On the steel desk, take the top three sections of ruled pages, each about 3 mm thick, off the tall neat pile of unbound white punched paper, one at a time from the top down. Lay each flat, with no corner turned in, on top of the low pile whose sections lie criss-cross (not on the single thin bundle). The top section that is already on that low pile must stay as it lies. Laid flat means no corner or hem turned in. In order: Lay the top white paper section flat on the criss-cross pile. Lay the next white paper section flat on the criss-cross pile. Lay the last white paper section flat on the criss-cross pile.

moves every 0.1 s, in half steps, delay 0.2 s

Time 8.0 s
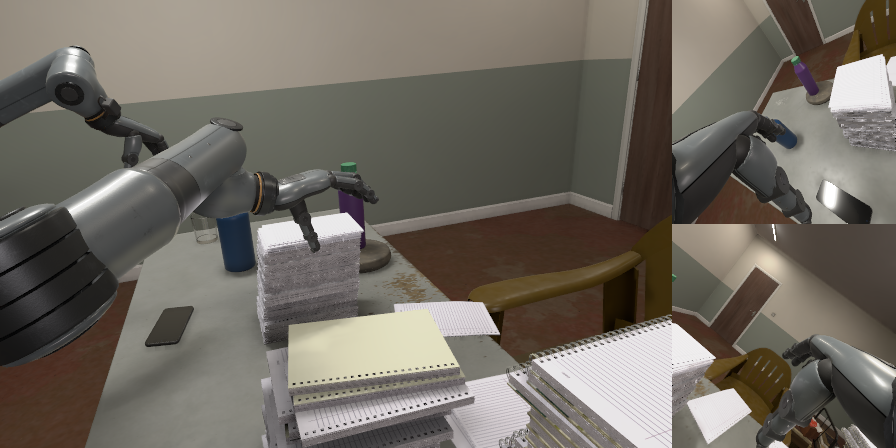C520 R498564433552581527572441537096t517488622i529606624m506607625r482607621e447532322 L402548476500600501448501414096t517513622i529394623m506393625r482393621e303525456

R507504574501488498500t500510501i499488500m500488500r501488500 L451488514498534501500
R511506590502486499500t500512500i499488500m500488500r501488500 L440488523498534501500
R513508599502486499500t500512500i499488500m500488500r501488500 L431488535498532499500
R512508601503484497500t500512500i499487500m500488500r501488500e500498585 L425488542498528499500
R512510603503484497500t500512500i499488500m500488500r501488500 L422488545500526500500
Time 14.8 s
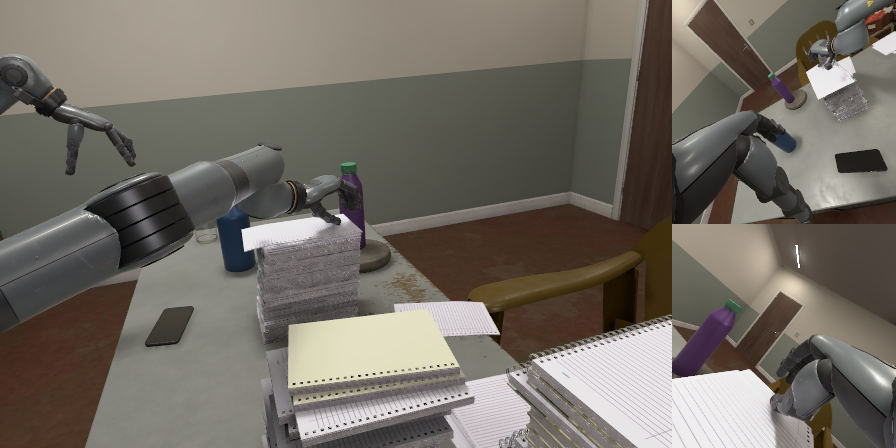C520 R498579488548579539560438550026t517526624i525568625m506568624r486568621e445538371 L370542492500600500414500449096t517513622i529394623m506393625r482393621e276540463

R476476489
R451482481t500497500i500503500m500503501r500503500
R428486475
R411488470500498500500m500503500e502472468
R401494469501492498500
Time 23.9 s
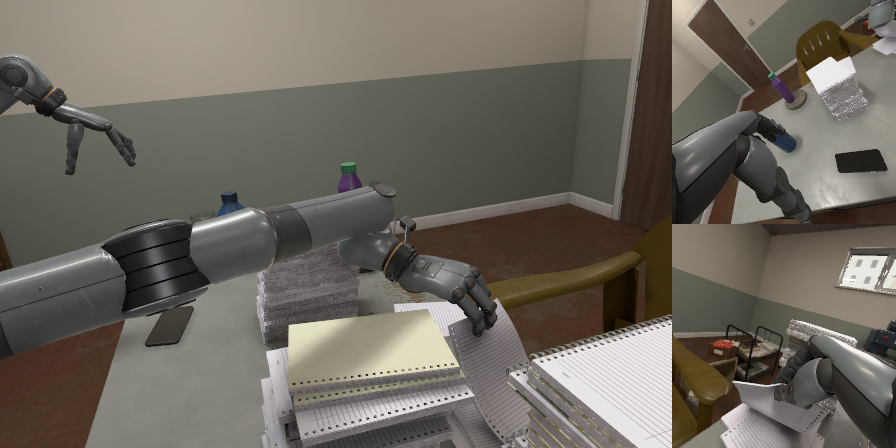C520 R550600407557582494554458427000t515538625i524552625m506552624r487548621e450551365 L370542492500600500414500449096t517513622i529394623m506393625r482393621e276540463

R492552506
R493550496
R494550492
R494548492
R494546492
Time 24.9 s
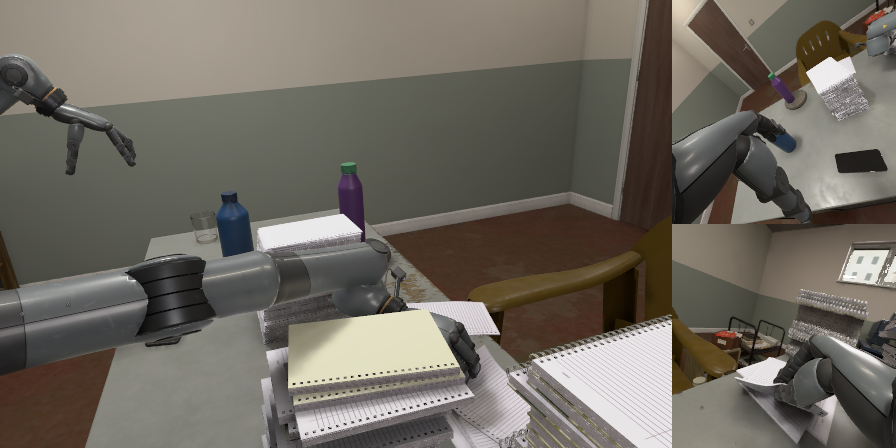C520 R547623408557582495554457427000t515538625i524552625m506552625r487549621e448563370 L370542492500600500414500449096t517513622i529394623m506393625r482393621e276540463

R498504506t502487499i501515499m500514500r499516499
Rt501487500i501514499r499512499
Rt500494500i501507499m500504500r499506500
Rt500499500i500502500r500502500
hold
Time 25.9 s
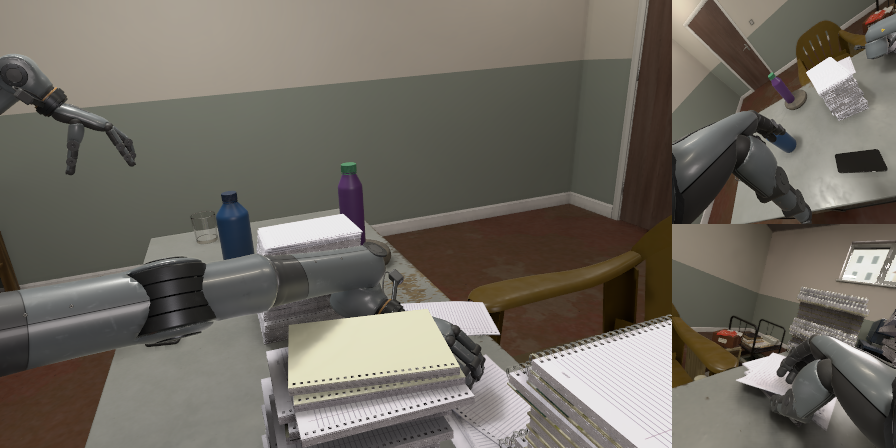C520 R545623411557582495554458427026t517525623i525568624m506568624r485569621e447563372 L370542492500600500414500449096t517513622i529394623m506393625r482393621e276540463

R479464532495488503500
R482448530489478501500
R480438530487470503500
R479432532486468505500
R479430532484468504500
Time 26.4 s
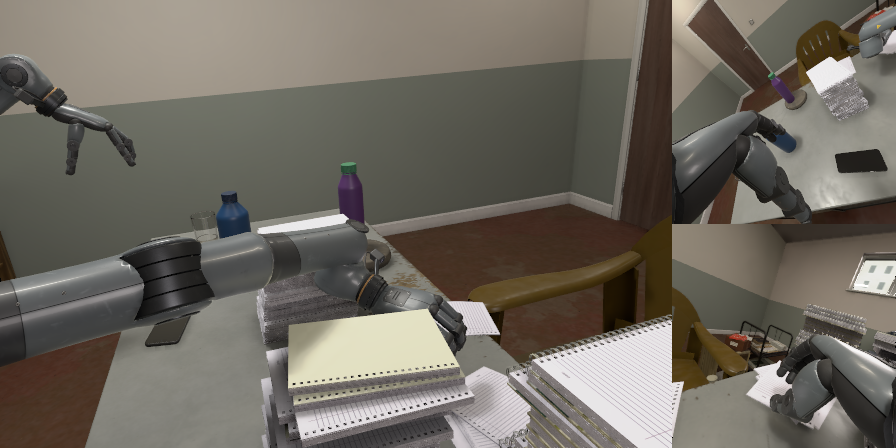C520 R539612421556583498565454439026t517525623i525568624m506568624r485568621e449554368 L370542492500600500414500449096t517513622i529394623m506393625r482393621e276540463

R479432534485466502500
R480432536485466502500
R479434538487468503500
R478438544487466501500
R477446546490466499500
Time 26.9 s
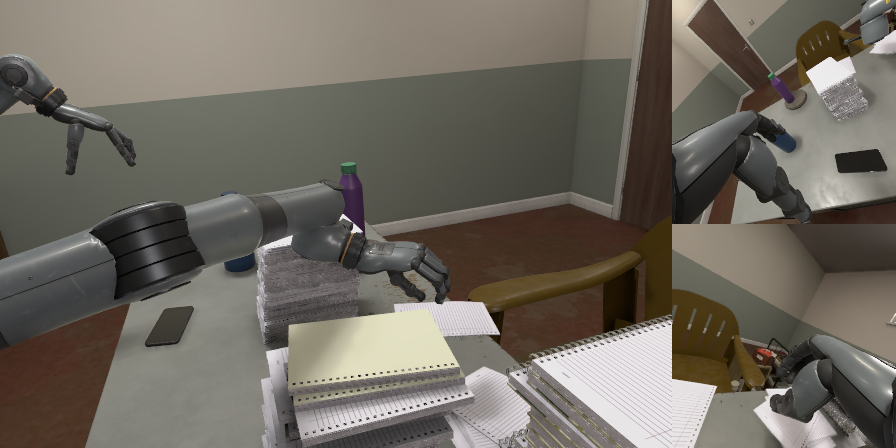C520 R534594430553584503581450470026t517525623i525568624m506568624r485568621e450541359 L370542492500600500414500449096t517513622i529394623m506393625r482393621e276540463

R476450550491466495500
R475452553493464494500
R475454553493466494500e495478497
R477458556493466494500
R474458559495464495500
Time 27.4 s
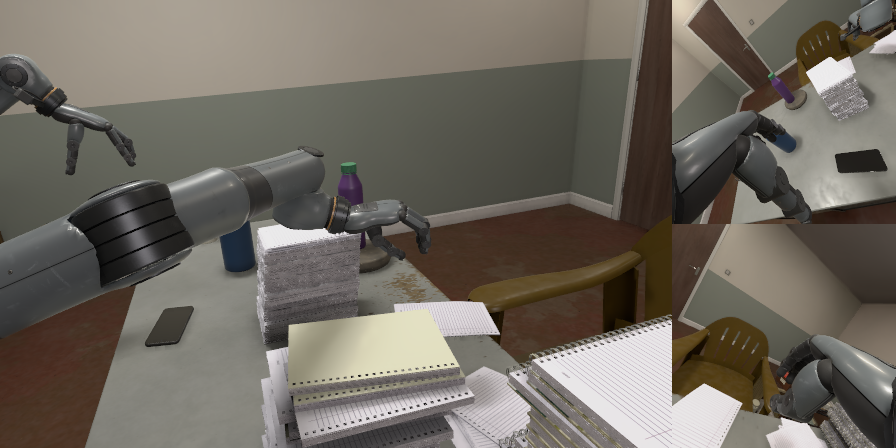C520 R527580445554583513584445502026t517525623i525568624m506568624r485568621e449535356 L370542492500600500414500449096t517513622i529394623m506393625r482393621e276540463

R476458558495464495500
R476462558494464492500
R476470560494466492500
R477480562495470495500
R475494570499472496500
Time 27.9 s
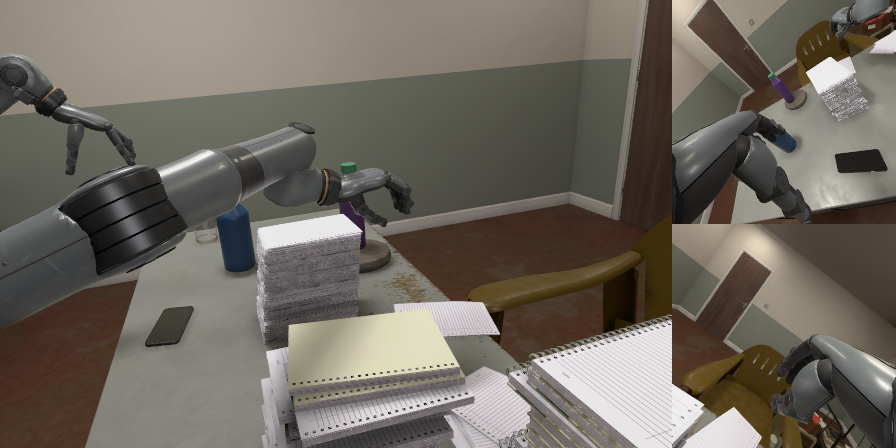C520 R520569462553581525574442533026t517525623i525568624m506568624r485568621e448533358 L370542492500600500414500449096t517513622i529394623m506393625r482393621e276540463

R475512578501478496500
R473528584503482497500
R475532578503484497500
R481530565502486499500
R486522546502490499500
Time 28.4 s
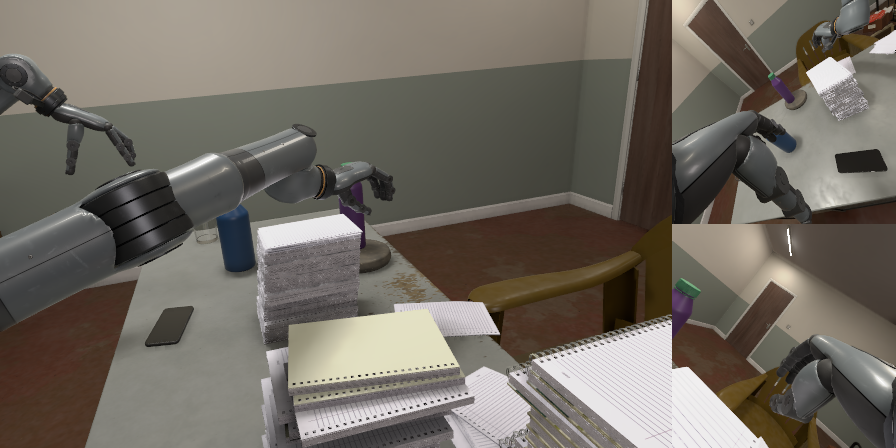C520 R513573483549580536564439547026t517525623i525568624m506568624r485568621e444538371 L370542492500600500414500449096t517513622i529394623m506393625r482393621e276540463

R491514527502494499500
R496504514
hold
hold
R501500498
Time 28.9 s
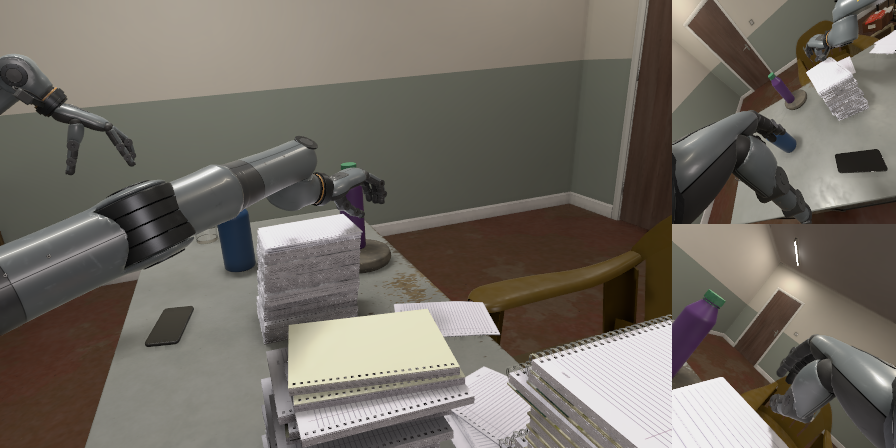C520 R511576491547579539561438550026t517525623i525568624m506568624r485568621e442542378 L370542492500600500414500449096t517513622i529394623m506393625r482393621e276540463

R501502498
R501508498
R498516499
R494514498
R488508497
R483502495
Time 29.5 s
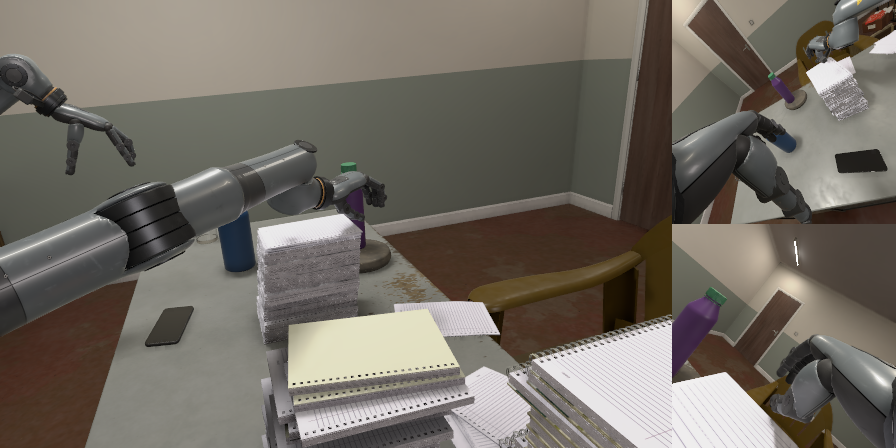C520 R511579491548579539561438550026t517525623i525568624m506568624r485568621e442542377 L370542492500600500414500449096t517513622i529394623m506393625r482393621e276540463

R479498494
R479498494
R477500494
R473500493
R469496492
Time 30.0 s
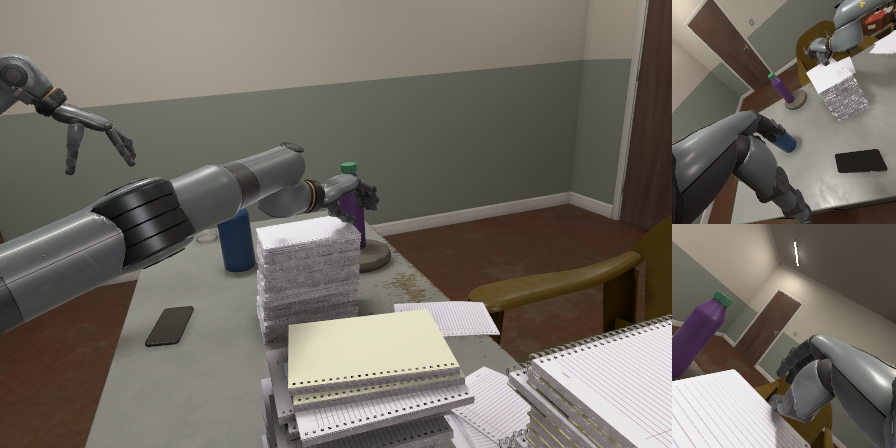C520 R504579489548579539561438550026t517526623i525568624m506568624r485568621e444540374 L370542492500600500414500449096t517513622i529394623m506393625r482393621e276540463

R467498491
R469500492
R483500495
Rt500499501
R500500500
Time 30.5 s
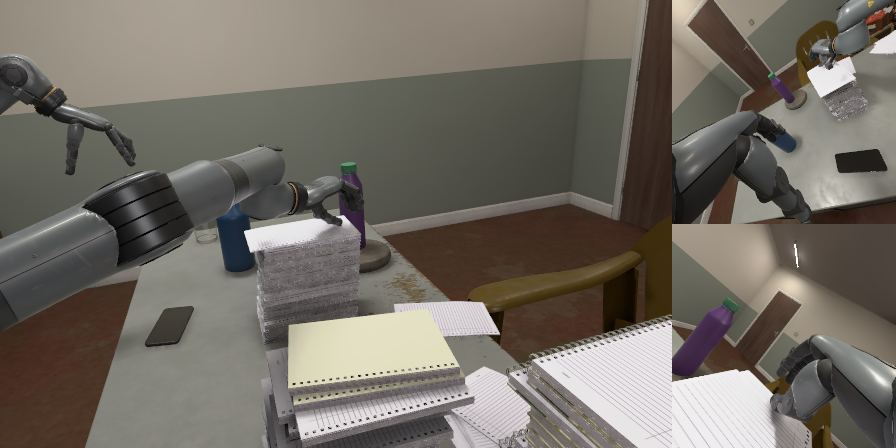C520 R498579487548579540561438550025t517526623i525568624m506568624r485568621e445537370 L370542492500600500414500449096t517513622i529394623m506393625r482393621e276540463

hold
R500498500
R500488500t500498500
R496478499
R483478493t500499500
R466484487
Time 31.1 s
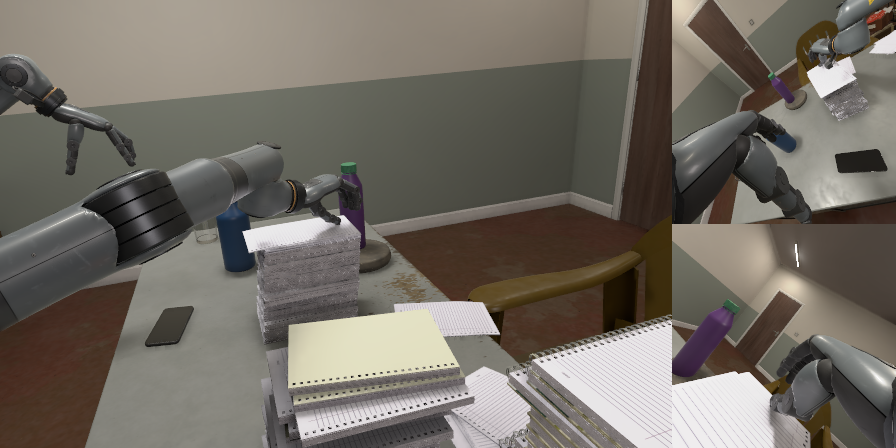C520 R498577487547579539561438550027t517525624i525568624m506568624r485568621e444536370 L370542492500600500414500449096t517513622i529394623m506393625r482393621e276540463

R445484481t500501500
R428484475498498499500t500498500i500503500m500503500r500503500
R417490471500494500500e501472465
R411494470501492498500
R409500469501488496500
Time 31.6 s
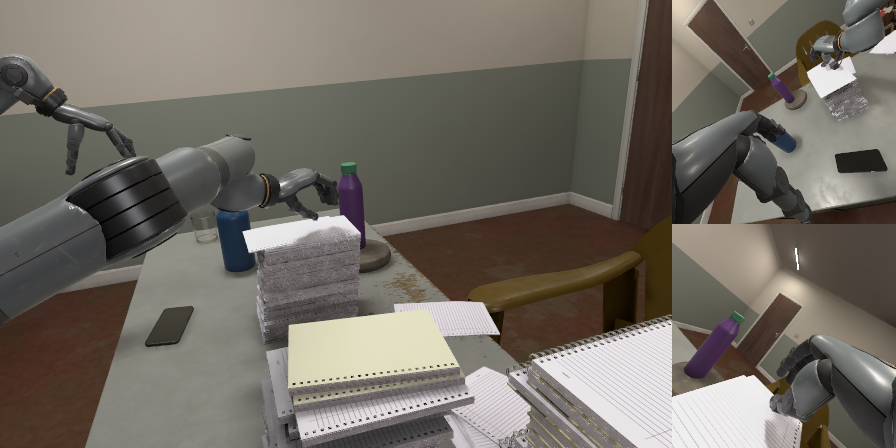C520 R481573482547578541560438551030t517524624i526570624m506570624r485571621e445531362 L370542492500600500414500449096t517513622i529394623m506393625r482393621e276540463

R408504471503486497500
R408506471502486499500
R408506471502484499500
R408510471503484497500
R414516473503486497500
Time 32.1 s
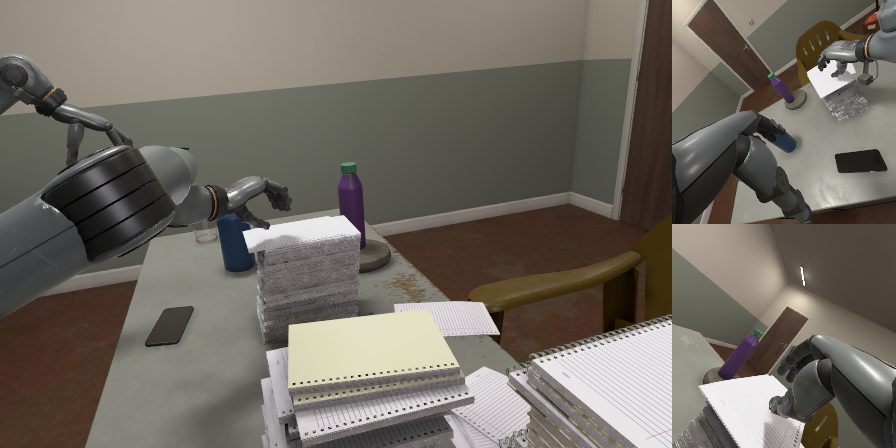C520 R456573474543576549551435556032t517523624i526571624m506571624r485571621e446528354 L370542492500600500414500449096t517513622i529394623m506393625r482393621e276540463

R441536482501490498500
R473552493500494500500
R490550497
R500536500
R500518500
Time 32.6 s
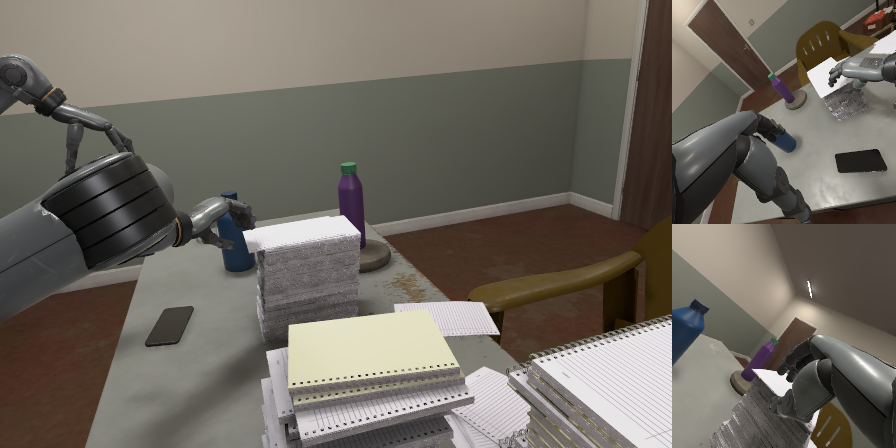C520 R442583470541574553545433559032t517523624i526571624m506571624r485571621e447530354 L370542492500600500414500449096t517513622i529394623m506393625r482393621e276540463

hold
hold
hold
R512498503
R523498508
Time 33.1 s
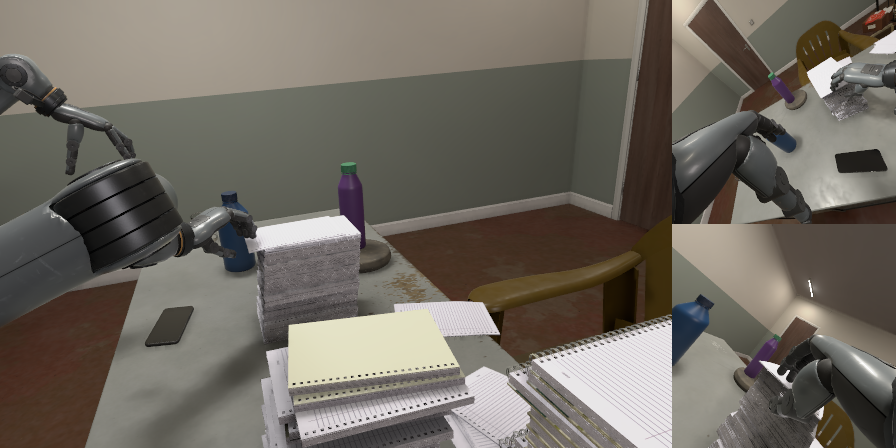C520 R442585470540574553545433559032t517523624i526571624m506571624r485571621e447531355 L370542492500600500414500449096t517513622i529394623m506393625r482393621e276540463

R527500509
R527500509t500505500i500498500m500497500r500497500
R525498509t500507500i500496500m500495500r500495500e498496501
R521498508
R511498505t500506500i500496500m500495500r500495500
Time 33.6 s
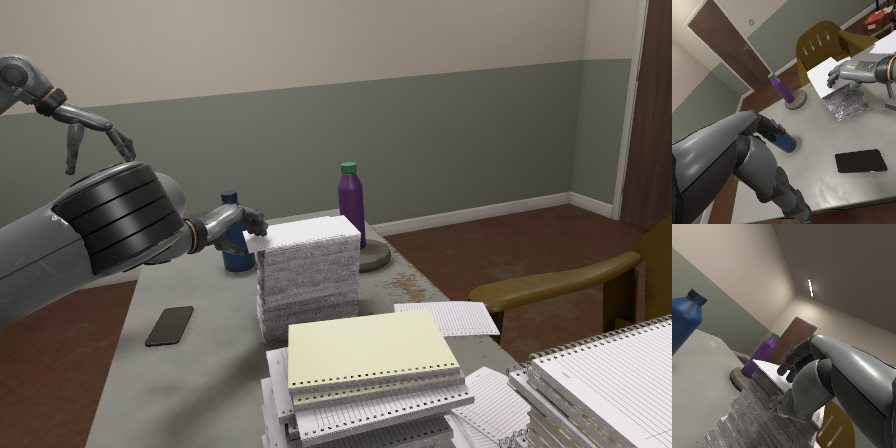C520 R449585472540574553545433559027t517526624i526570624m506569624r485569621e448531355 L370542492500600500414500449096t517513622i529394623m506393625r482393621e276540463

Rt500505500i500496500m500495500r500495500
R500498500t500505500i500496500m500495500r500495500
R500496500t500505500i500496500m500495500r500495500
R500494500t500505500i500496500m500495500r500495500
R500494500t500505500i500496500m500495500r500495500
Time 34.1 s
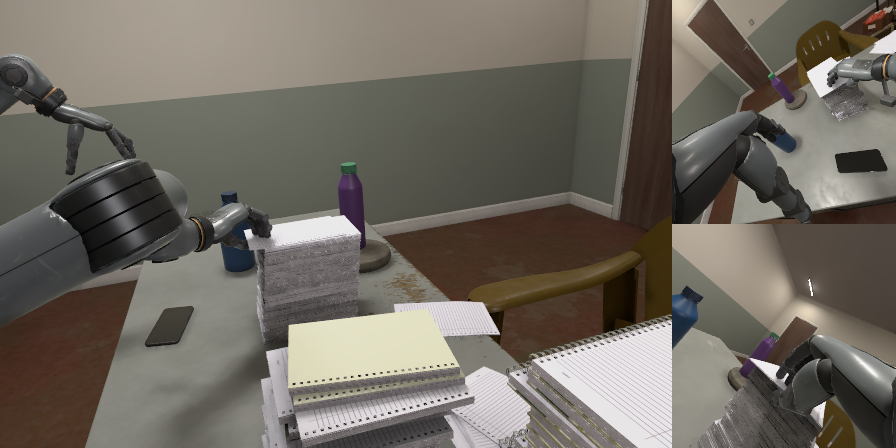C520 R451584473540574553545433559012t517534624i525564624m506562625r486562621e447531355 L370542492500600500414500449096t517513622i529394623m506393625r482393621e276540463

R500494500t500506500i500496500m500495500r500495500
R500492500t500506500i500496501m500495500r500495500
R504478501t500506499i500496500m500494499r500495500
R510462501t500507499i499494500m500494499r500495500
R515444500i499493499m500493499r500495500
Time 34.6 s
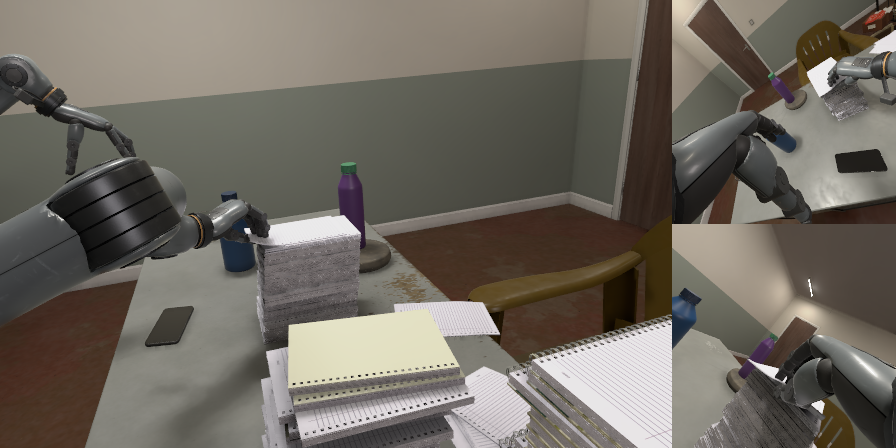C520 R451581473540574553545433559001t516540625i525559625m506556625r487554621e447530354 L370542492500600500414500449096t517513622i529394623m506393625r482393621e276540463

R521432499500502500500t501503499i499493499m500493499r500495500
R531430494499510502500i499492499m500493499
R539432486499518504500t501509498i500495499m500496498
R550434476500526506500t502516495i499493497m500496497
R560438470500532506500t502523493i499490495m500494496
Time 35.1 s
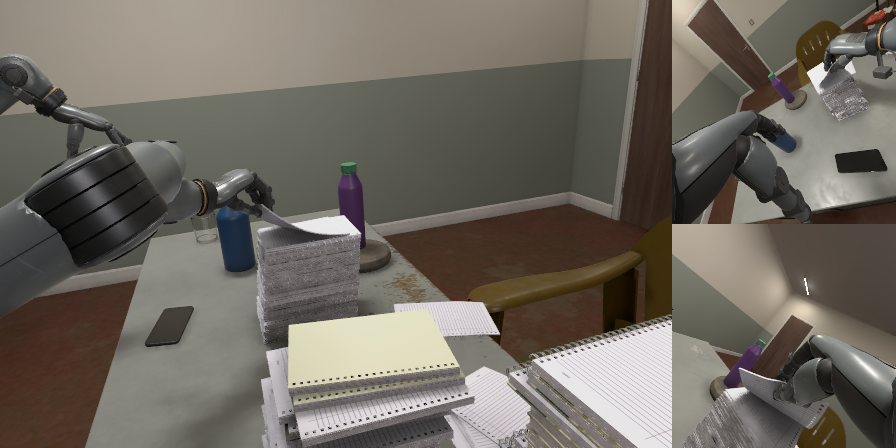C520 R458564472543575550550434556000t516537625i524554626m506552626r487548621e446526349 L370542492500600500414500449096t517513622i529394623m506393625r482393621e276540463

R565444468498536508500t503525492i499489495m500492496e492482500
R563450467498536508500t503525492i499489495e491482504
R565460466498536506500t503525492i499489495e493488504
R570472463500536506500t503525492e497494505
R579486459502534507500i499488495m500492496
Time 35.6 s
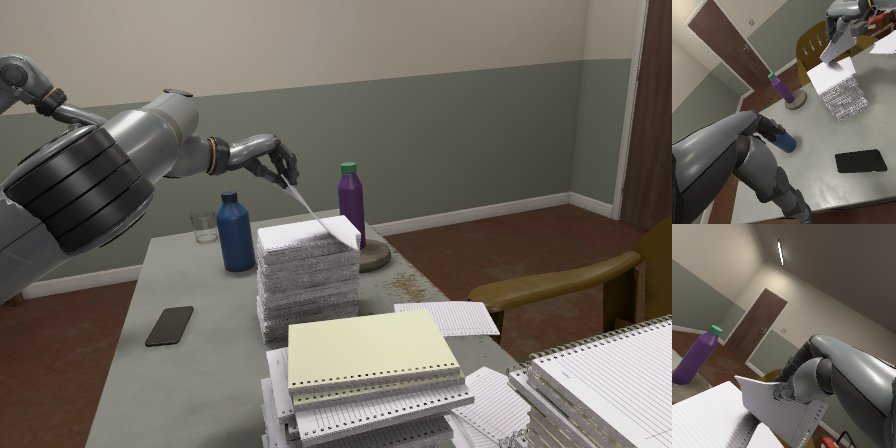C520 R476550462552579534570439536000t516538625i524553626m506552626r487548621e444522348 L370542492500600500414500449096t517513622i529394623m506393625r482393621e276540463

R587500453505532505500
R588516451505530503500
R588526451505530503500m500491496
R588530451505530503500
R588532451507528504500
